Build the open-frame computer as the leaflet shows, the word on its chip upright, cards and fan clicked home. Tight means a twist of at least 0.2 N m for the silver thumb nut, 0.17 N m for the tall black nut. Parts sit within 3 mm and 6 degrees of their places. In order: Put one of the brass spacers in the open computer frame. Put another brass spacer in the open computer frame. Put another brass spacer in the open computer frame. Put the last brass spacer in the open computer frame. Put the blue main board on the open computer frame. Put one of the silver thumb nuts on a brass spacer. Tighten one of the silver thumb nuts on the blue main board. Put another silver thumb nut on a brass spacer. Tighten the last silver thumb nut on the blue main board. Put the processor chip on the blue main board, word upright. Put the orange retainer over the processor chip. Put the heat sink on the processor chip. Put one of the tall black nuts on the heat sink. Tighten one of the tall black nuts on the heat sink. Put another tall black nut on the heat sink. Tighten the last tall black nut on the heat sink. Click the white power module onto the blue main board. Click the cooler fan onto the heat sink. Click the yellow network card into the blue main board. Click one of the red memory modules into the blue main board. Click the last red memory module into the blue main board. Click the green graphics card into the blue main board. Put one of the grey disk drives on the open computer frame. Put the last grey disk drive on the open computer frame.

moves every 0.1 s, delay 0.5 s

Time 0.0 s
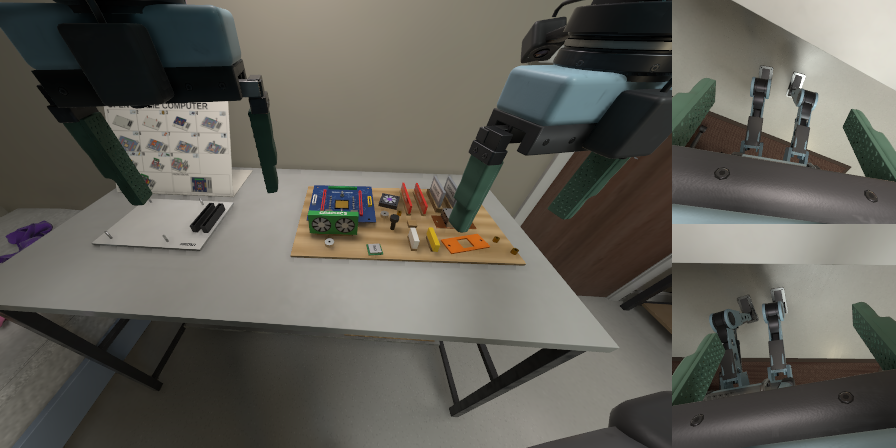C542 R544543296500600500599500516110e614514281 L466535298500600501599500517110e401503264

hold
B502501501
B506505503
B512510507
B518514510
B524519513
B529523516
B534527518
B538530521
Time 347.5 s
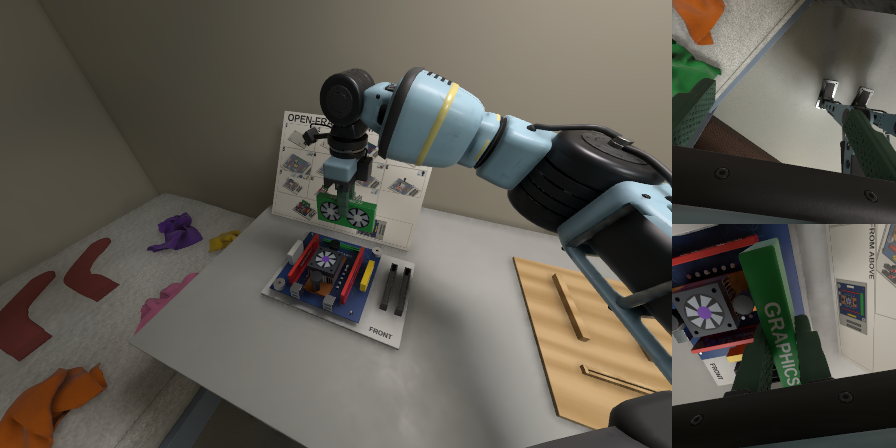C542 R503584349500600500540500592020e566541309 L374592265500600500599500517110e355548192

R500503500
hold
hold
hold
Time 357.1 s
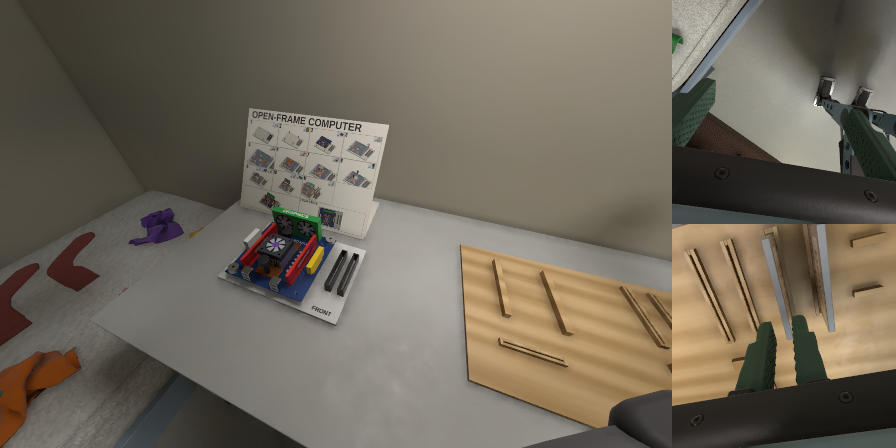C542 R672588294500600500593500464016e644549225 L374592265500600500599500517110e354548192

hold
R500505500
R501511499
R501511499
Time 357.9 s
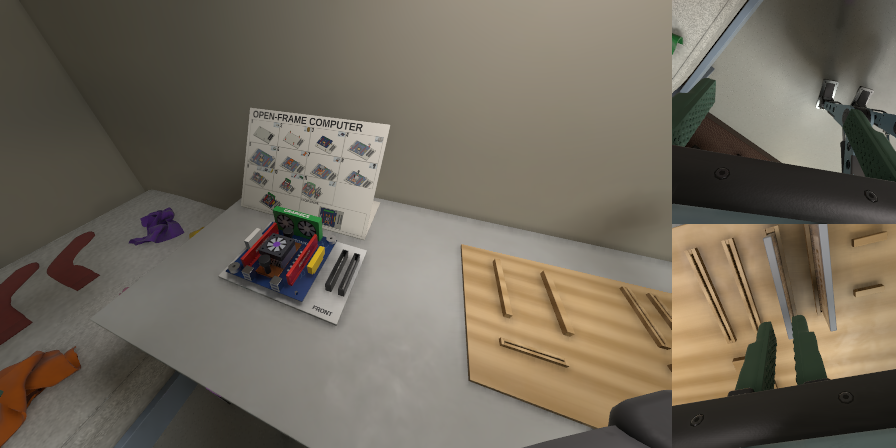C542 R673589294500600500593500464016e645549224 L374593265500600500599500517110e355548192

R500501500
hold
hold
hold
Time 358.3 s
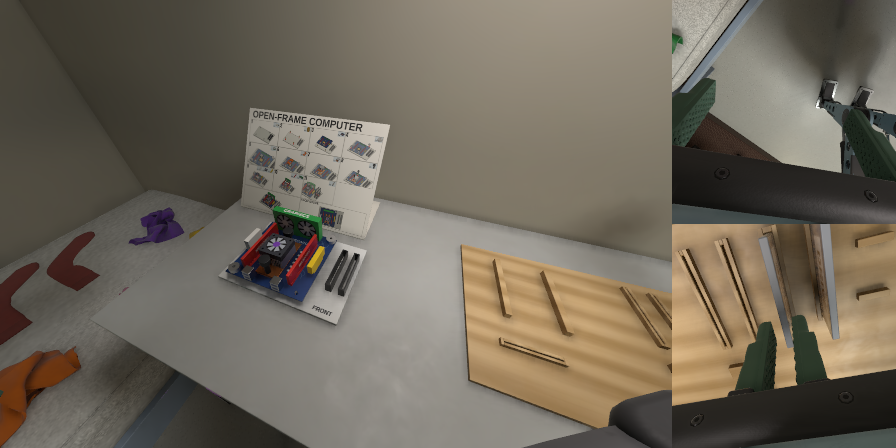C542 R673592294500600500593500464016e645549223 L374593265500600500599500517110e355548192

R502504505
R503509509
R503513510500501500500
R503514507
R502512505
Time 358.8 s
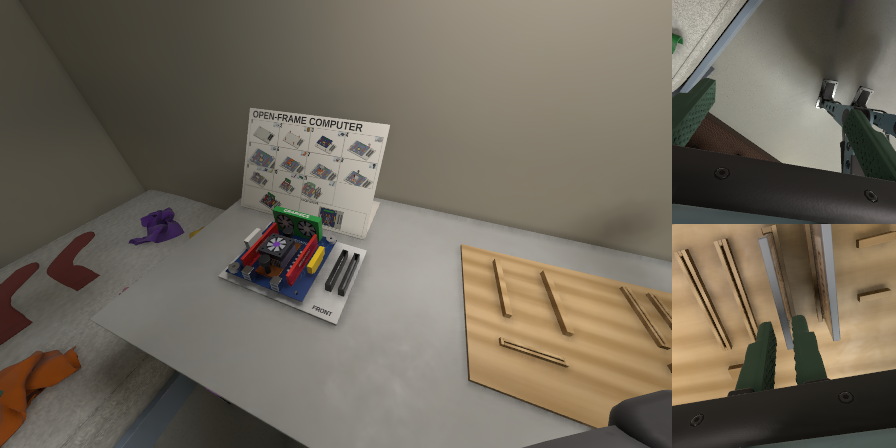C542 R673593294500600500593500464016e645549223 L374593265500600500599500517110e355548192

R501509503
hold
R500501500
R500500499500500500484
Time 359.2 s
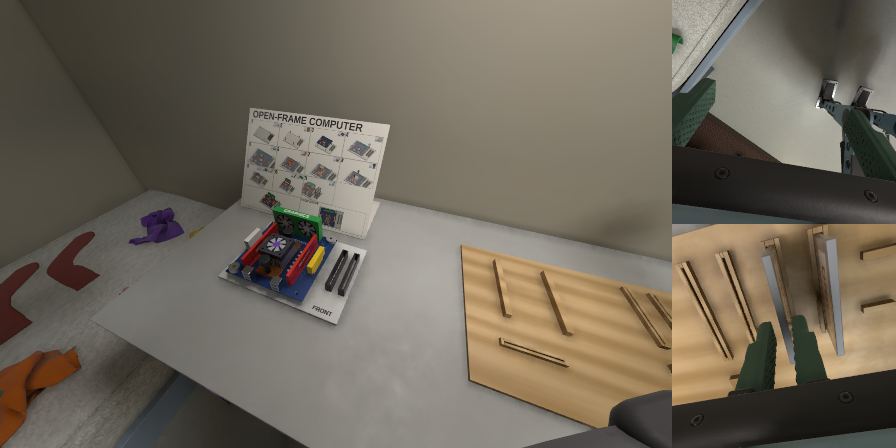C542 R674597297500600500593500463016e645548227 L374593265500600500599500517110e355548192

hold
hold
hold
hold
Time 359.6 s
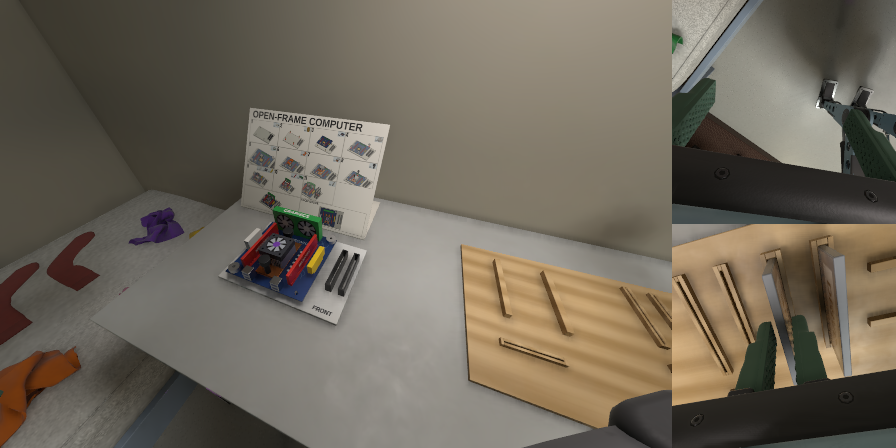C542 R674600298500600500593500463016e645549228 L374593265500600500599500517110e355548192

hold
R500492500
R500481500
R500470501
R499461500
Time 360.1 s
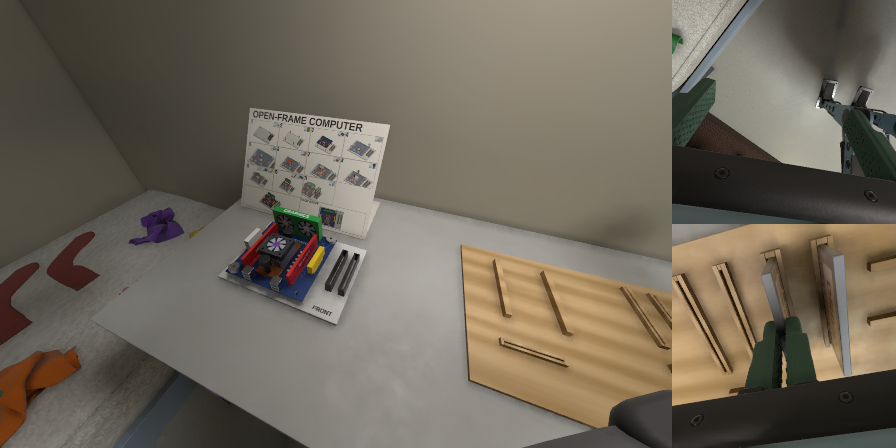C542 R674600298500600500593500463006e645549228 L374593265500600500599500517110e355548192

R493455499
R485456496e500500503
R469469493e500502493
R455484491e500496483
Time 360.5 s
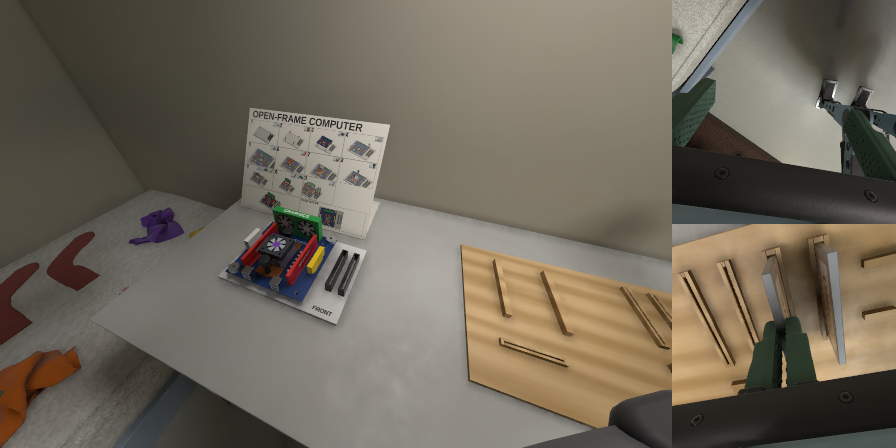C542 R674592298500600500593500463006e645548228 L374593265500600500599500517110e355548192

R447495492e500490481
R444500495e499485484
R444502499e499484490
R444503501e499488497
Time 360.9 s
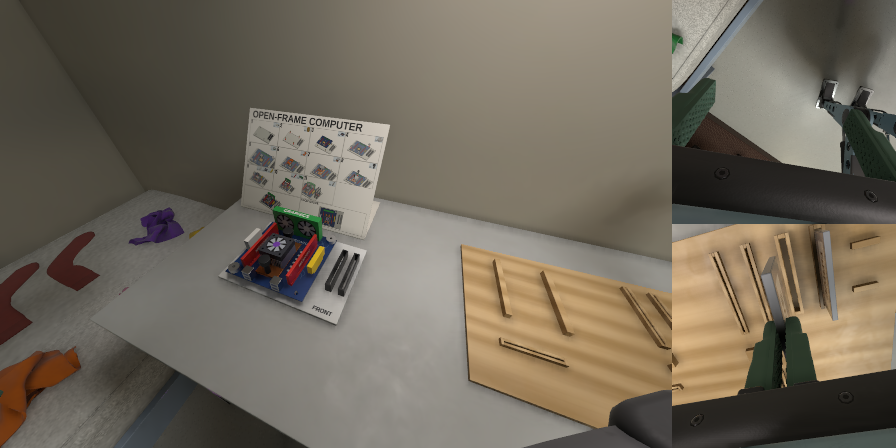C542 R667575296500600500593500463006e645548228 L374593265500600500599500517110e355548192

R444503503
R443503504
R444502507500501501500
R444502508
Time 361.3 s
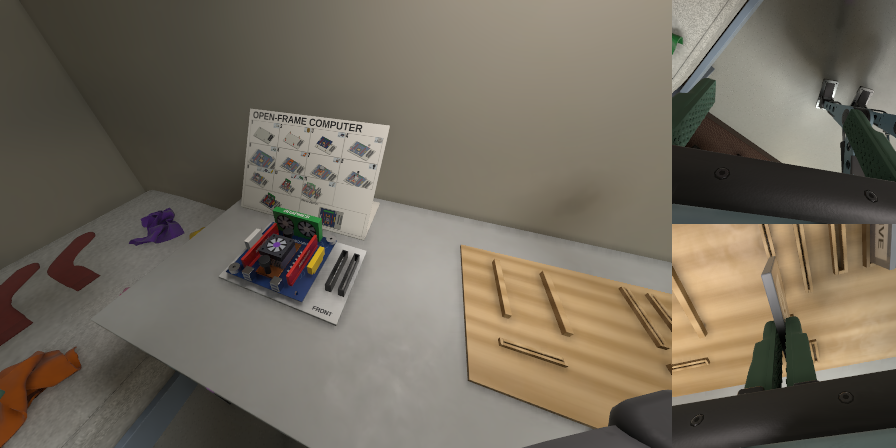C542 R644574295501600500593499463006e645543222 L374593266500600500599500517110e355548192

R444502509
R444502510
R445502511
R446502512
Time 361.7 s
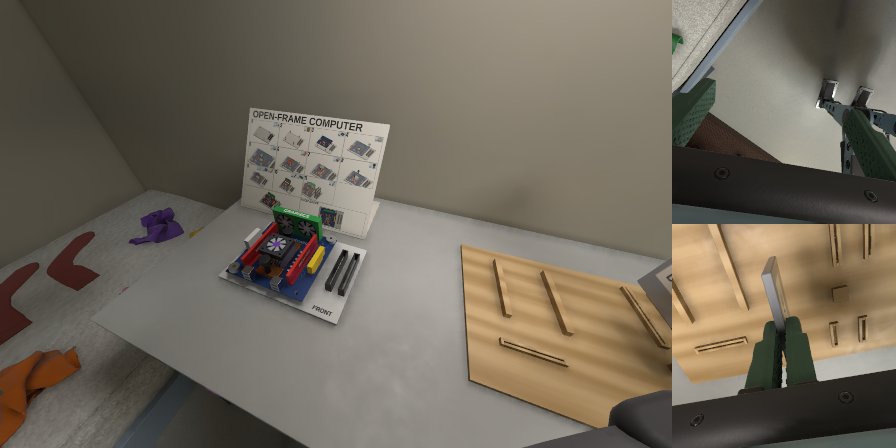C542 R620575296501600500593499462006e645541228 L374593265500600500599500517110e355548192

R446502513e482509554
R446501513
R446501514
R446502514e469504549
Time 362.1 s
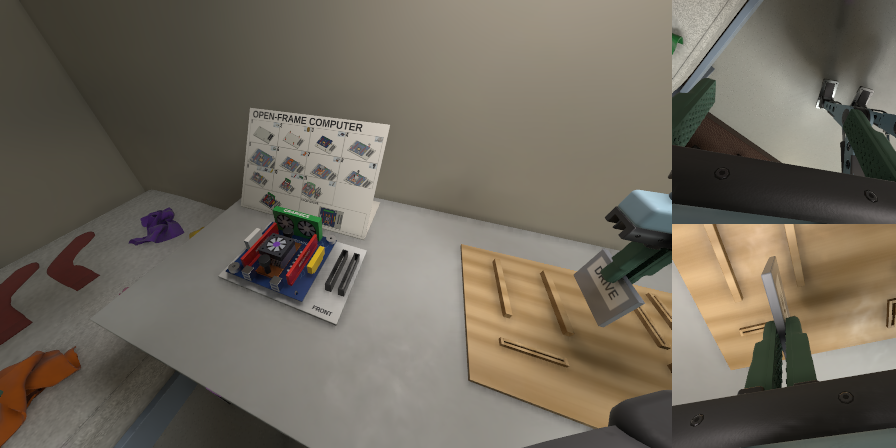C542 R596575301501600500593499462006e642546246 L374593265500600500599500517110e355548192

R447502515e467494544
R447501515500501500500e466484539
R447501516e463482536
R448501517e462482532
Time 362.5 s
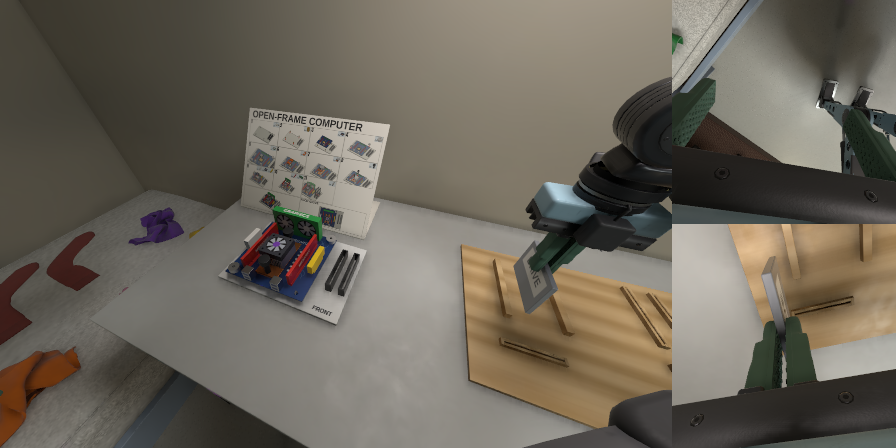C542 R572576307501600500593500462006e632550270 L374593265500600500599500517110e355548192

R448502517e460485529
R448501517
R448501518
R448503518
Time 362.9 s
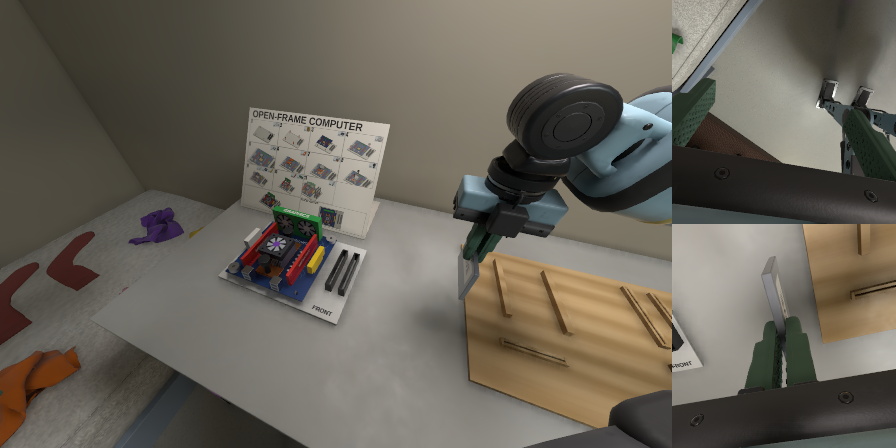C542 R549577314501600500592499461006e617545288 L374593266500600500599500517110e355548192

R448504518
R451505518
R457510517e457501510
R465516514e467503506
